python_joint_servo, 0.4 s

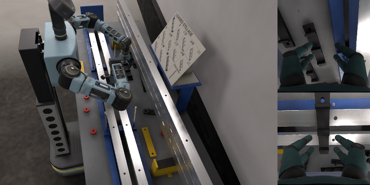R joints 69 29 -92 119 68 -89 0, 333 -38 155, 0 0 -100, 0 100 0, 56, tips 19 -36 131, 19 36 131, -19 36 131, -19 -36 131. L joints 60 52 -82 97 69 -77 32, 460 240 89, -1 0 -100, -97 24 1, 55, tips 19 36 131, 19 -36 131, -19 -37 132, -19 36 131. Torso joints 738. Base. Camera 136 -1065 1265, 23 64 -74, 96 -25 8
right.servo_j([1.201, 0.501, -1.599, 2.072, 1.186, -1.550, 0.006])
right.gripper.move(0.056)
right.move_thumb(0.019, -0.036, 0.131)
right.move_index(0.019, 0.036, 0.131)
right.move_middle(-0.019, 0.036, 0.131)
right.move_ring(-0.019, -0.036, 0.131)
left.servo_j([1.039, 0.902, -1.431, 1.693, 1.212, -1.339, 0.567])
left.gripper.move(0.055)
left.move_thumb(0.019, 0.036, 0.131)
left.move_index(0.019, -0.036, 0.131)
left.move_middle(-0.019, -0.037, 0.132)
left.move_ring(-0.019, 0.036, 0.131)
torso.move(0.738)
base.move(0.000, 0.000, 0.000)

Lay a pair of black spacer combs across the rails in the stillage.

right.servo_j([1.200, 0.500, -1.599, 2.072, 1.183, -1.545, -0.002])
right.move_thumb(0.019, -0.037, 0.131)
left.servo_j([1.002, 0.922, -1.408, 1.532, 1.230, -1.264, 0.626])
left.move_thumb(0.019, 0.036, 0.130)
